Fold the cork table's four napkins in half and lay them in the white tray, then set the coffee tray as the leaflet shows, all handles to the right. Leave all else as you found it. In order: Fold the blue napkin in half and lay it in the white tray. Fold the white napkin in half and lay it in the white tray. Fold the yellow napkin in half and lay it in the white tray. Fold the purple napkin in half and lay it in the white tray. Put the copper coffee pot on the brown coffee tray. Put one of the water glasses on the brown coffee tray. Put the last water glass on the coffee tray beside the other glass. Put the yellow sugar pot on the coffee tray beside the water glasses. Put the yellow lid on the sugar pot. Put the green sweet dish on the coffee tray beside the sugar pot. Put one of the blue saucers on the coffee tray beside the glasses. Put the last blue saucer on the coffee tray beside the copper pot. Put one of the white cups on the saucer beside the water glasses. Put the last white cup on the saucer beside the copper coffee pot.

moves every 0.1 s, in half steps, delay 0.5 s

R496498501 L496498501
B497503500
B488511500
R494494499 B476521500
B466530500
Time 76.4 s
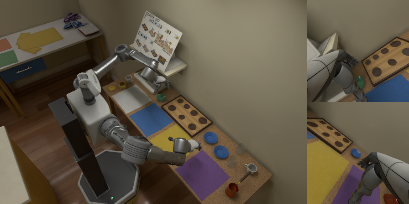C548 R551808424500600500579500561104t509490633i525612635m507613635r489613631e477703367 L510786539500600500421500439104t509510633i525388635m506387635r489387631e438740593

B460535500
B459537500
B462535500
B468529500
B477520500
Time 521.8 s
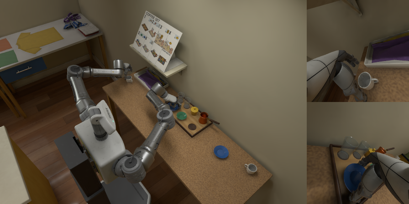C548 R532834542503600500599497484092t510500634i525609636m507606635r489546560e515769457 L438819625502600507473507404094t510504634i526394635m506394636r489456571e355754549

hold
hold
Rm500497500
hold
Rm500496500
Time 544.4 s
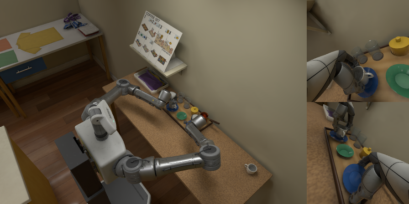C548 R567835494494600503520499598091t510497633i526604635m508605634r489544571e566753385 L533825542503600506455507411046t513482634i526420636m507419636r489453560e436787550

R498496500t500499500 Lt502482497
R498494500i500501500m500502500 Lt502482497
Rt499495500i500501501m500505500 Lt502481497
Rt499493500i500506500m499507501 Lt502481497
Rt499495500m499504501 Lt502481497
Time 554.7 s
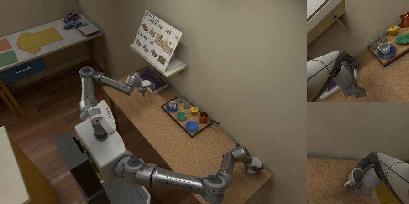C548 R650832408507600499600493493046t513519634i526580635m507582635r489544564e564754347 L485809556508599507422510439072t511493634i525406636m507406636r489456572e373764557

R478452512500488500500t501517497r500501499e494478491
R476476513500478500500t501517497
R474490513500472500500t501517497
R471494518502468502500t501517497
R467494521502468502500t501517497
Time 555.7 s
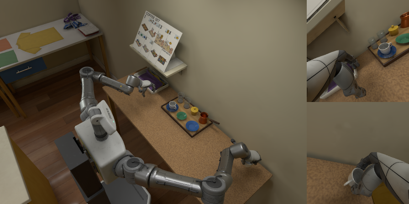C548 R643818413507600501598493516046t513519634i526580635m507582635r489546560e561746340 L485809556508599507422510439072t511493634i525406636m507406636r489456572e373764557

R462496524500468500500t501517497e498490498
R461496522500470500500t501517497e498490500
R462496524502470500500t501517497e498492500
R462498524502468502500t501517497
R461496522500468502500t501517497
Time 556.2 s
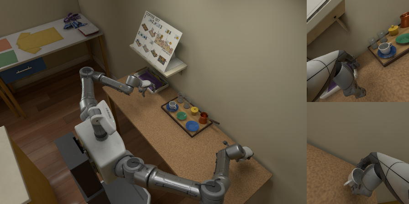C548 R633818420506600503589493544046t513519634i526580635m507582635r489546560e559745335 L485809556508599507422510439072t511493634i525406636m507406636r489456572e373764557

R463496521500470500500t501517497
R462498524500470500500t501517497
R462498526500468502500t501517497
R464496525500468502500t501517497
R466496525500470500500t500517497
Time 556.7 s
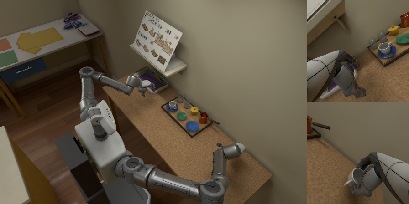C548 R623818427505600505572493569046t513519634i526580635m507582635r489546560e558743334 L485809556508599507422510439072t511493634i525406636m507406636r489456572e373764557

R467496527500470500500t500517497
R468498527500468500500t500517497
R470498526500468500500t500517497
R470496526500470500500t500517497e509498527
R470498526500470502500t500517497
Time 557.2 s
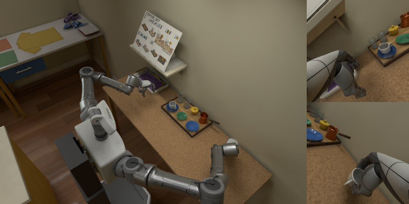C548 R613818434504600506549493587046t513519634i526580635m507582635r489546560e558740336 L485809556508599507422510439072t511493634i525406636m507406636r489456572e373764557

R471498528500468500500t500517497
R471498528500468500500t500517497
R469496528500468500500t500517497
R471496528500468500500t500517497
R471498528500468500500t500517497
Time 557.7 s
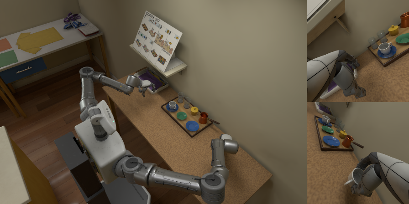C548 R606818442502600507522493597046t513519634i526580635m507582635r489546560e559739340 L485809556508599507422510439072t511493634i525406636m507406636r489456572e373764557

R471498528500470502500t500517497
R471498528500470500500t500517497
R471498528500470500500t500517497e510512541
R471496528500468500500t500517497
R471496528498468500500t500517497
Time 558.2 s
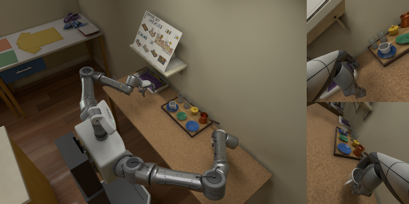C548 R598817450500600508492492599046t513519634i526580635m507582635r489546560e562744346 L485809556508599507422510439072t511493634i525406636m507406636r489456572e373764557

R471500528498470500500t500517497
R471498528500470500500t500517497
R473498528500470500500t500517497
R471498528500468500500t500517497
R471498528500470500500t500517497
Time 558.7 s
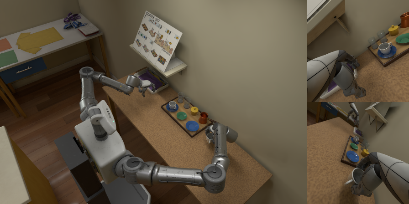C548 R590817458498600507463492593046t513519634i526580635m507582635r489546560e565748355 L485809556508599507422510439072t511493634i525406636m507406636r489456572e373764557

R474498523500474500500t500517497
R480498520500478500500t500517497e501508547
R485498515500482500500t500517497e500506541
R487496509500488500500t500517497e499502529
R493498503500494500500t500517497e500502518
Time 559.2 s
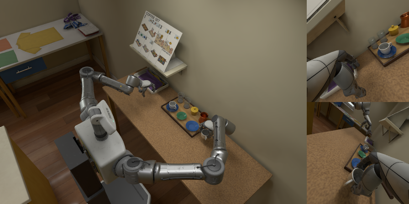C548 R583818466496600506438493578046t513519634i526580635m507582635r489546560e567753367 L485809556508599507422510439072t511493634i525406636m507406636r489456572e373764557

Rt500517497e500504512
Rt500517497
Rt500517497
Rt500517497
Rt500517497
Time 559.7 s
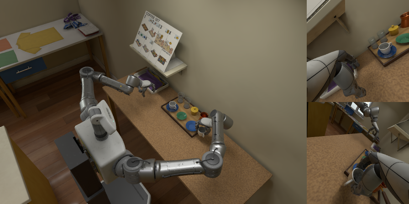C548 R578817471495600505426493567046t513519634i526580635m507582635r489546560e567754376 L485809557508599507422510439072t511493634i525406636m507406636r489456572e373764557

Rt500517497
R499498496t500517497
Rt500517497
Rt500517497
Rt500517497
Rt500517497
R496498503500496500500t500517497
R490498512500492500500t500517497
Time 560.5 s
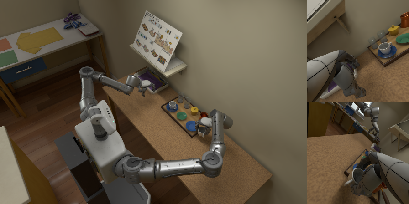C548 R579818471495600505426493567046t513519634i526580635m507582635r489546560e567754376 L485809556508599507422510439072t511493634i525406636m507406636r489456572e373764557

R485498525500486500500t500517497
R481498536500482500500t500517497
R476500543500478500500t500517497
R474500546500474498500t500517497
R473500548500472498500t500517497e480510583
R473500550500474498500t500517497e477508590
R474502546500474500500t500517497e473512589
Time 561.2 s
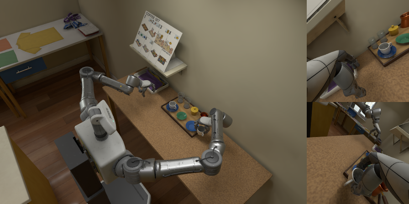C548 R577818474494600505422493562046t513519634i526580635m507582635r489546560e567755380 L485809556508599507422510439072t511493634i525406636m507406636r489456572e373764557

R479504539500474500500t500517497e467514582
R483514528500482498500t500517497e474514564 L500498498
R489524516500492498500t500517497
R493528507t500517497
R498524500502500500500t500517497
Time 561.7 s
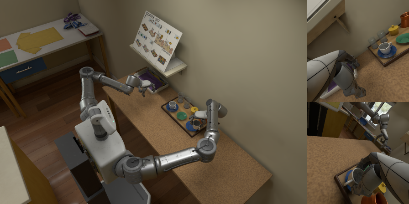C548 R571818487494600503410493542046t513519634i526580635m507582635r489546560e563758400 L485809557508599507422510439072t511493634i525406636m507406636r489456572e373764557

R499516496t500517497
Rt500517497
Rt500517497
Rt500517497
Rt500517497
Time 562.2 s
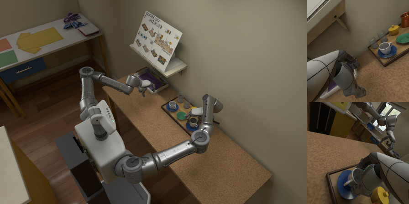C548 R567823495494600502405493529046t513519634i526580635m507582635r489546560e558762413 L485810557508599507422510439072t511493634i525406636m507406636r489456572e373764557

R499500496t500517497
Rt500517497
R499502496t500517497
R499502494t500517497
R499502494t500517497
R499502496t500517497
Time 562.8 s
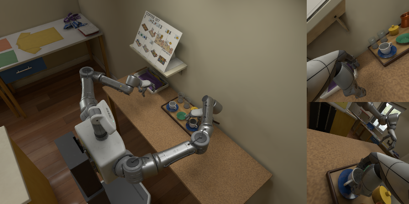C548 R567826495494600503405493529046t513519634i526580635m507582635r489546560e558763413 L485809557508599507422510439072t511493634i525406636m507406636r489456572e373764557

R499504496t500517497
R499504496t500517497
R499502496t500517497
R497502496t500517497
R497502496t500517497
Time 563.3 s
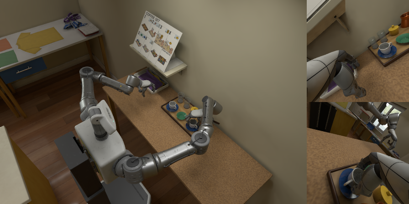C548 R567827494494600503405493529046t513519634i526580635m507582635r489546560e558764412 L485809557508599507422510439072t511493634i525406636m507406636r489456572e373764557

R499502496t500517497
R500502498t500517497
Rt500517497m500492498
Rt500517497
Rt500517497
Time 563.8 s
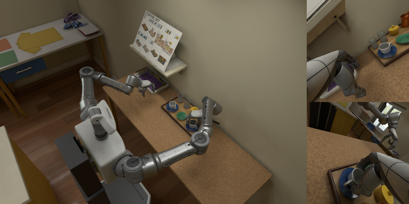C548 R567828494494600503405493529046t513519634i526580635m507582635r489546560e558765412 L485809557508599507422510439072t511493634i525406636m507406636r489456572e373764557

Rt500517497
Rt500509499i499496499m500496499 Lt499504500i500495500m499495500
Rt500500501i500499500m500499500 Lt499507500i500492500m499491500
Rt500499500i500501500m500501500 Lt498510500i500490500m500489500
R499500496 Lt498510499i500492500m500489499
Rt500500499i500501500m500501500 Lt499509499i500491499m500490499
Rt500499500i500501500m500501500 Lt499506499
Rt499496500i500506500m500505500r500500501 Lm500497500
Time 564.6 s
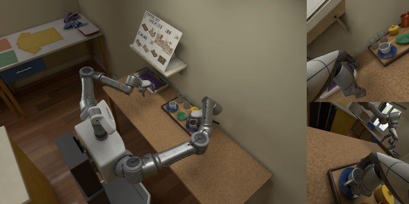C548 R567828494494600503405493529046t513519634i526581635m507582635r489546560e558765413 L485809557508599507422510439074t511494634i525404636m507405636r489456572e373764557

Rt499493500i500509500m500508500r500498505 Li500499500
Rt499491500i500511500m500510500r500499506
Rt498490500i500510500m499510500r500499506
Rt498490500i500510500m499510500r500499506
Rt498490500i500510500m500510500
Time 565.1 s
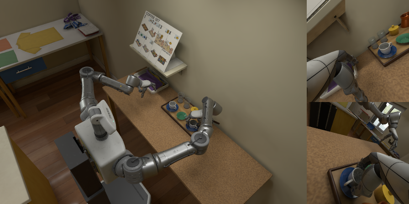C548 R567829494494600503405493529051t513516634i526582635m507584635r489546560e558765413 L485810557508599507422510439104t509509633i526389635m507388635r489456572e373764557

Rt498490500i500511500m500510500r500499503
Rt498490499i499507500m500511500
Ri499503500
Ri500504499
hold
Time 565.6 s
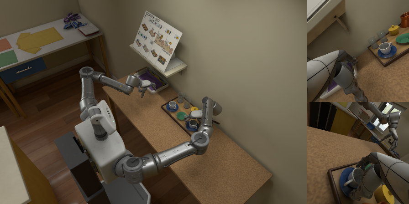C548 R567829494494600503405493529079t511503634i526598636m507599636r489544568e558765413 L485809557508599507422510439104t509510633i526388635m507387635r489456572e373764557

hold
hold
hold
hold
hold
hold
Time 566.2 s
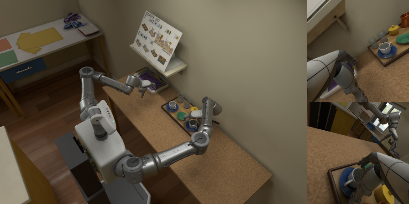C548 R567829494494600503405493529104t509490633i526612635m507613636r489543571e558765413 L485809557508599507422510439104t509510633i526388635m507387635r489456572e373764557

hold
R497490496
R497478496
R499462496
R501446494
R501444485500504500500e506468491
R502452471500512500500e515466460
R508466456500522502500
R509476443500526502500
R509480439500528502500
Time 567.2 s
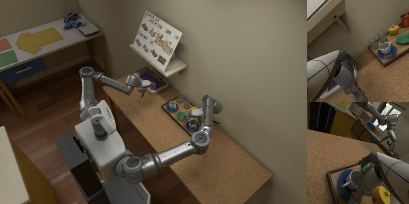C548 R567823494494600503405494529104t509490633i526613635m507613636r489543571e559763412 L485809557508599507422510439104t509510633i526388635m507387635r489456572e373764557

R508482437500530502500
R510484437500530502500e512478414
R510484435500530502500
R509486439500530502500
R508490449500530500500
